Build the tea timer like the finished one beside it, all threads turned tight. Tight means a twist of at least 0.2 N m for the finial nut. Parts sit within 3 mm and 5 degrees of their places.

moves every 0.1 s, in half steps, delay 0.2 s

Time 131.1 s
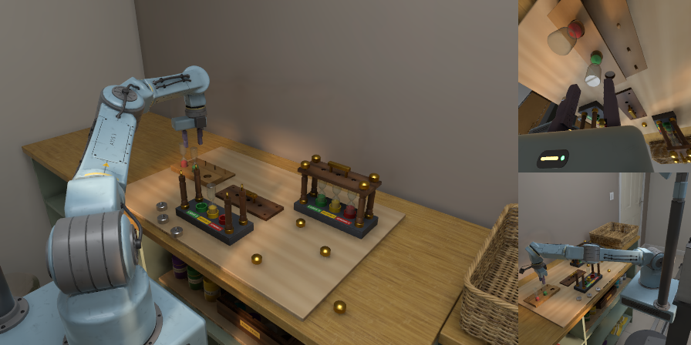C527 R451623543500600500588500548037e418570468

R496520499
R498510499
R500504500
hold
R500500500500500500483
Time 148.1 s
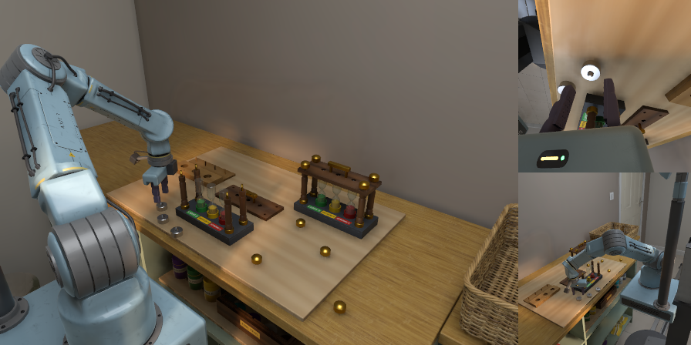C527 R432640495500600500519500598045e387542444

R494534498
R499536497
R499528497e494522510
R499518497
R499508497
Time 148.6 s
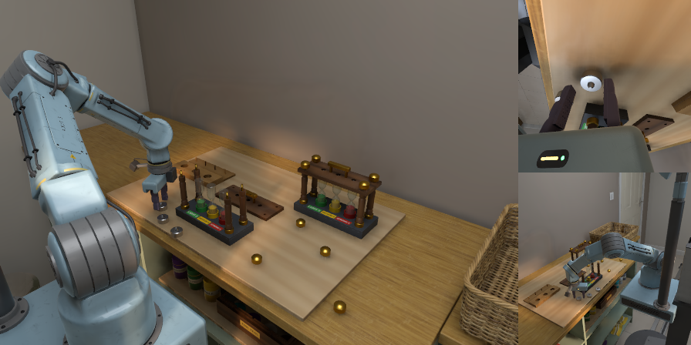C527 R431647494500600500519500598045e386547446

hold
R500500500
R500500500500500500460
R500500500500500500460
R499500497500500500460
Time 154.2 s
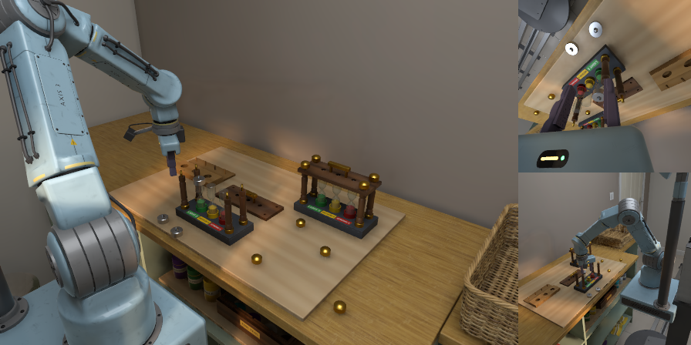C527 R439613478500600501462499593044e401514423

R467570496499464502500
R479570498499466502500
R486570497500466500500e502530539
R491562496500472500500
R496548499500478500500
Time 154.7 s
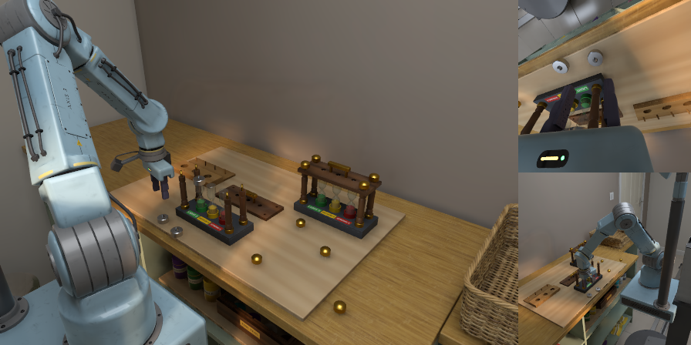C527 R432629477499600501436499577044e401518429

R500532500500486500500
R500520500500492500500
R500508500500496500500
R500502500
hold
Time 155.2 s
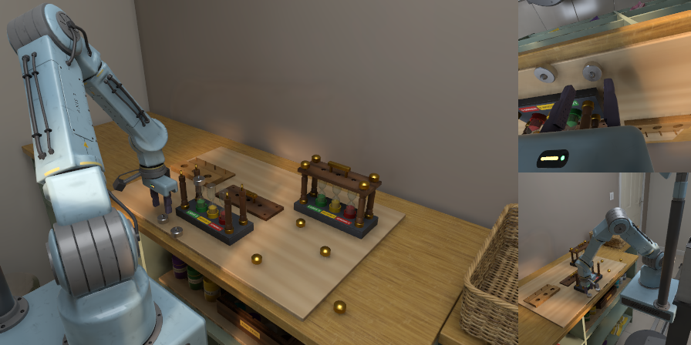C527 R431640477500600500425500566044e403523436

hold
hold
R499512497
R499524497
R501532498
R501536498
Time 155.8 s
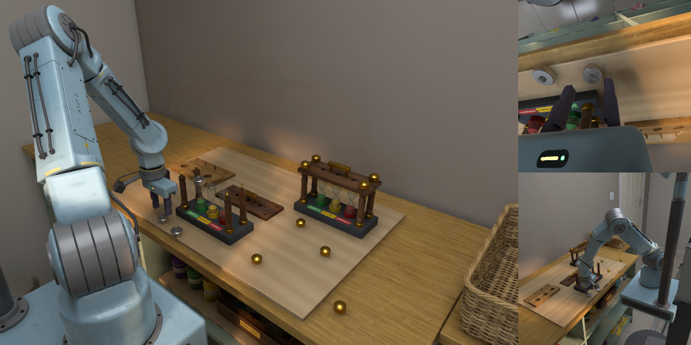C527 R430642477499600500425499566044e403524437

R501528498
R501518496
R503508497
hold
hold
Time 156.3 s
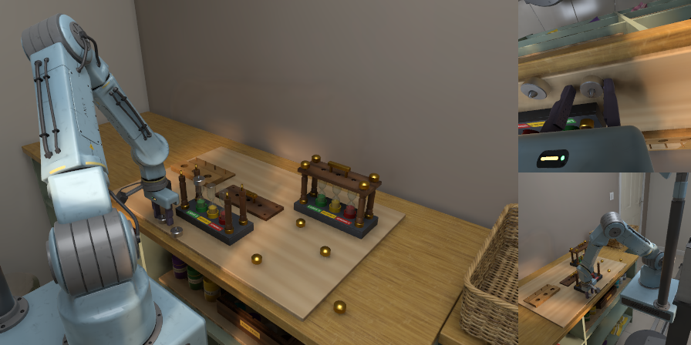C527 R431649476500600500425500566044e404528442

R499500502501500498460
R500500500501500498460
R500500500500500500460
R500500500499500502464
R500500500
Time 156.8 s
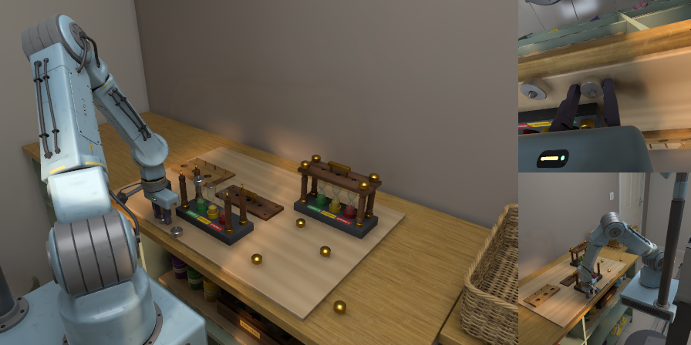C527 R431649476500600500425500566031e404528442

hold
R500498500
R500482500500496500500
R501462498501492498500
R503438499501482498500
R506420500500474500500
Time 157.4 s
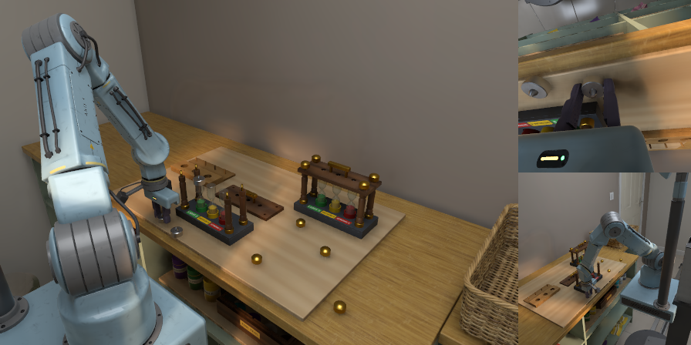C527 R431647476499600500424499565031e404527441

R513408499500468500500e512448442
R519406497498466499500e517448440
R524406494498466499500e530450441
R537406493500464500500e540452443
R549416491500464500500
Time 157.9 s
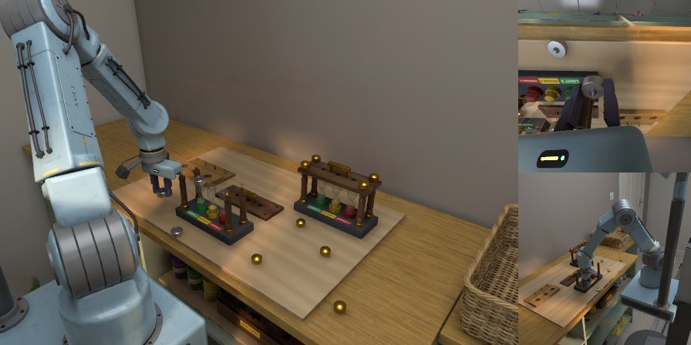C527 R434622475500600500409500541031e409511423

R562428490500464500500
R579450486500466500500
R588476485500468500500
R586506485500468500500
R574530487500470500500
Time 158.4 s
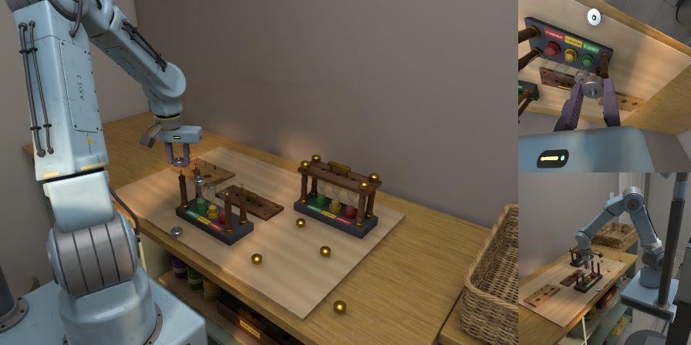C527 R451603472501600500400500509031e423503414

R551538490500476500500
R526534495500484500500
R509524499501490498500
R504514500501494498500
R500506500
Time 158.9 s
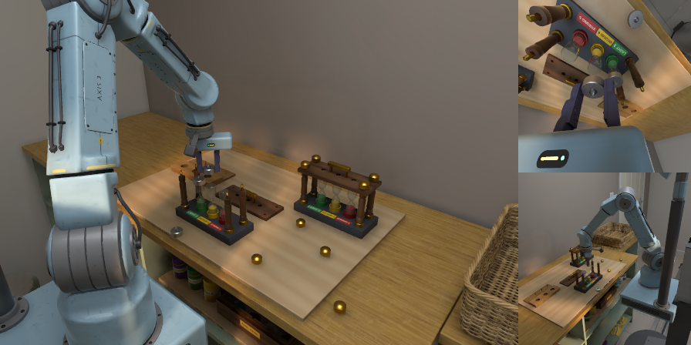C527 R465611469500600500401500486031e430505420

hold
hold
R500500500
R501504498
R501518498e497508514
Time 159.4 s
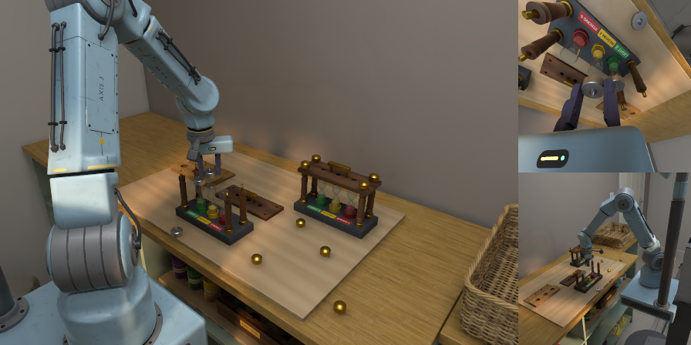C527 R466612470501600500401501485031e430505420

R501532498e497514523
R499534497
R501526498
R500520500
R500518500
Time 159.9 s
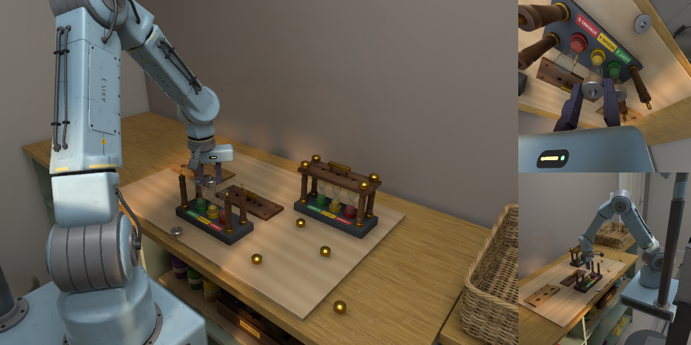C527 R466619469501600500401501484031e431508425

R500512500
hold
hold
R500502500499500502510
hold
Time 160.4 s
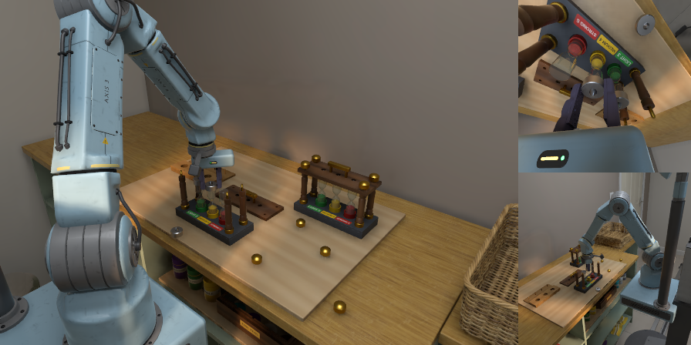C527 R466621469501600500401501485031e431509426

hold
R498498499
R498492499
R498482499
R496470499
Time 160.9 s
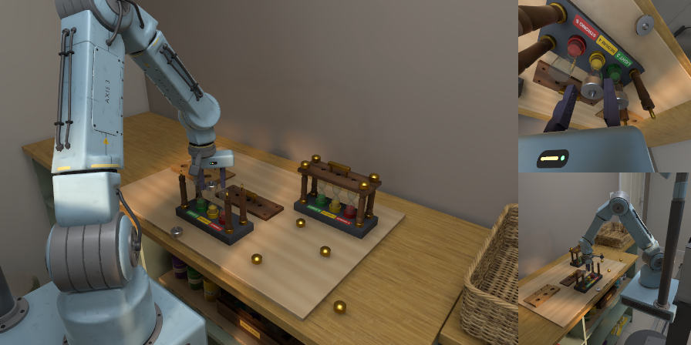C527 R466621469500600500401500485041e431509426

R494464498
R480460490496500499500
R454462475494500500500
R432480464492500499504
R422508458490500498500e458492475
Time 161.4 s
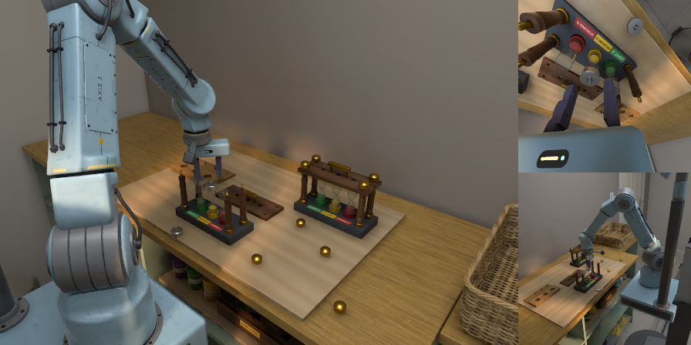C527 R460611466500600498401500485041e428504417

R427540462487500499500
R445568470489500500500
R463586479490500498500
R475592486490500498500
R488580493492500499500
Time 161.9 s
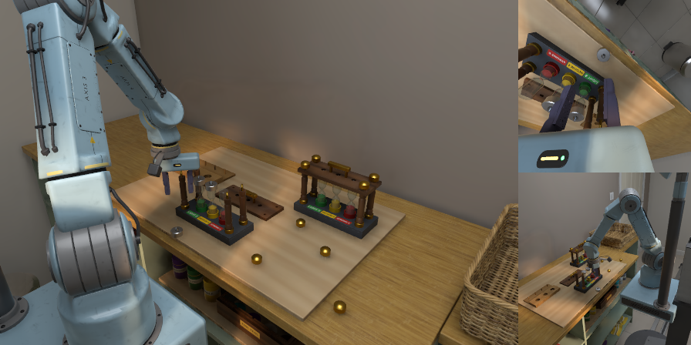C527 R444624457502599488401500485045e418507421

R495558496494500500500
R497540497
R500522500
R503510499498500499500
hold
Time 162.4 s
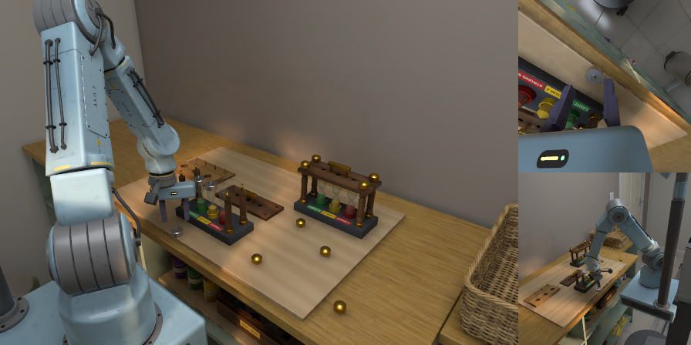C527 R442639456502599483401500485045e417516434

hold
hold
hold
hold
R499512502e498510510
R499526502502500501500e501518520
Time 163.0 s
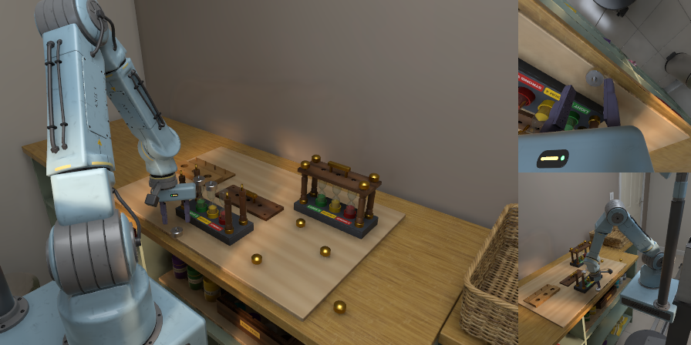C527 R442639456503598482401500485045e417517434

R499534502
R503532499
R503526499
R503520499
R502510501
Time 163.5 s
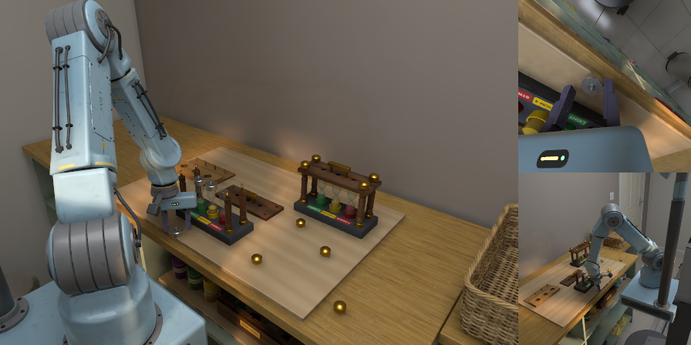C527 R442647456502599483401500485045e418521439

hold
hold
R500498500500502500460
R502500501500502500460
R502500501500500500460
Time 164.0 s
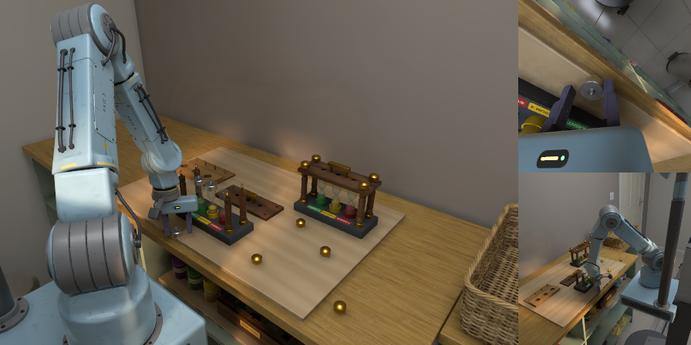C527 R442648456502599483401500485045e419523441

R500500500500498500462
R500500500
hold
R500496500
R500480500
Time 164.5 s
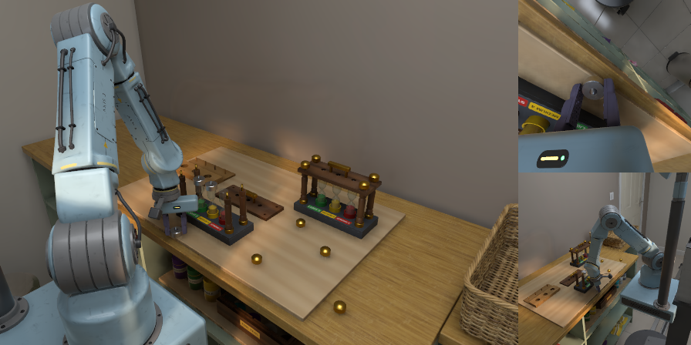C527 R442649456502599483401500485031e419523441

R503458499500496500500
R506430500500488500500
R513410501500484500500
R525400503500482500500e503446428
R538402507498480499500e513454434
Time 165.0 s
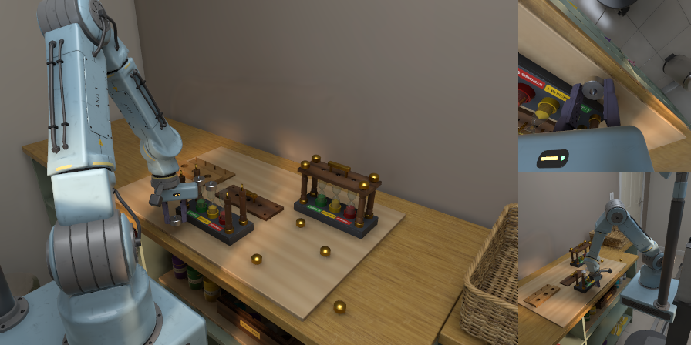C527 R444634457504599484403500477031e418513430

R558410512498480499500e530464445
R577422513500480500500e540474460
R589446514500482500500e542488487
R592468513500482500500e541498506
R577490511500486500500
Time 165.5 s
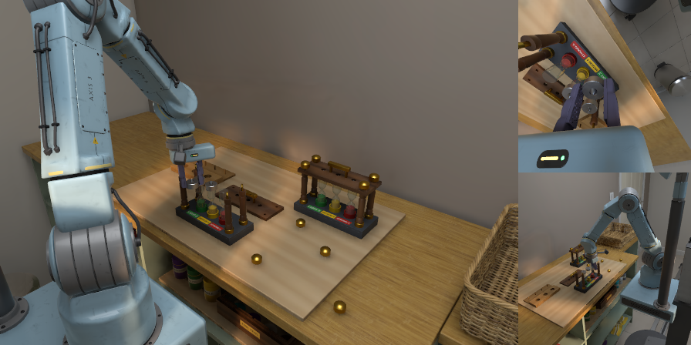C527 R458612459507599484408500462031e424505418

R553506508500490500500
R530510506
R514510503501498498500
R504504501501498498500
hold
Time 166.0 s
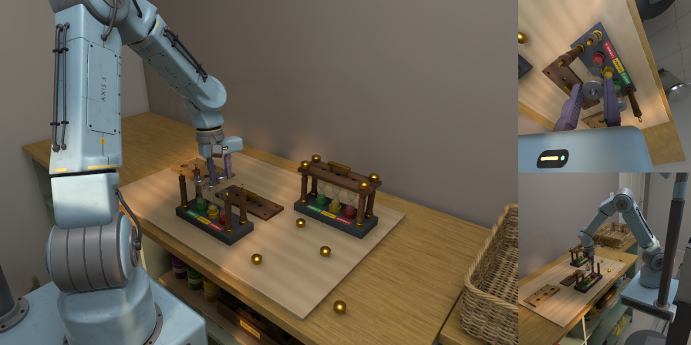C527 R474611461508599485412500453031e432506421

hold
R503512497
R504526495
R504530495
R503526497
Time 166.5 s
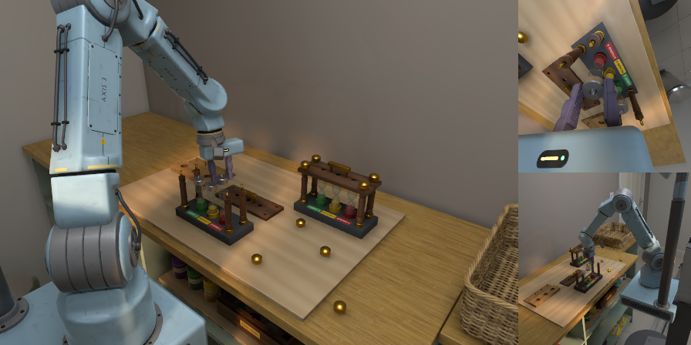C527 R475615460509598485412500452031e432507423

R503520499
R501518498
R500514500
R500512500
R500508500
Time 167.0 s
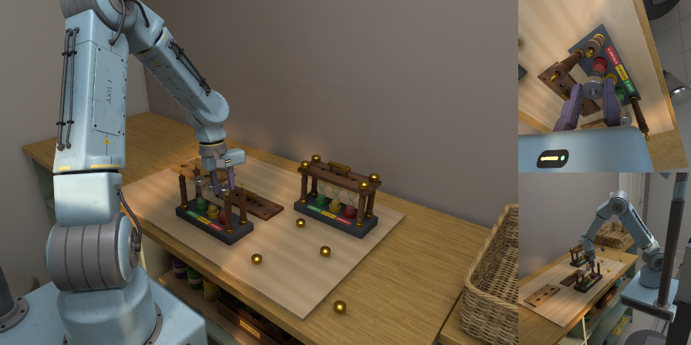C527 R475620460509598485412500452031e433509427

hold
hold
R500502500500500500510
hold
R498502499
hold
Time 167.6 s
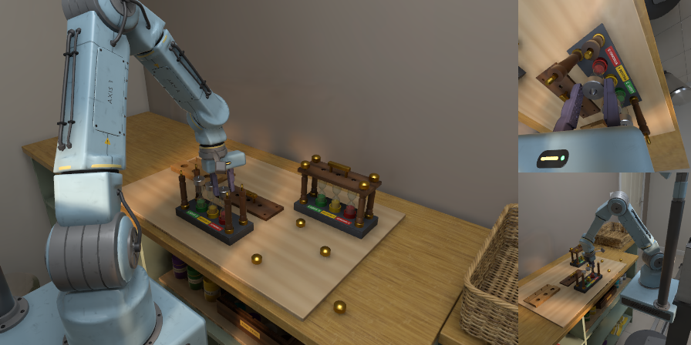C527 R475621460509599485412501452036e434510428

R498492499
R498482499
R498470499
R500462500
R509466516501494503500
